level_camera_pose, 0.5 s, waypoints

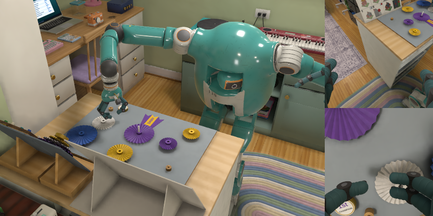R -217 866 1166, 0 100 0, -85 0 -53, 29, tips 0 -24 130, 12 23 131, -12 23 131. L 559 664 1034, -69 63 -36, -41 8 91, 126, tips 0 75 145, 12 -74 147, -12 -74 147. Base. Camera 1747, 0 58 82, 100 0 0
R446716541500600500415500447029t500500500i500500500m500500500 L640666508431563464459508591126t500500500i500500500m500500500 B500500500

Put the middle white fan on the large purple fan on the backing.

R436717542499600500401499489028t500501500
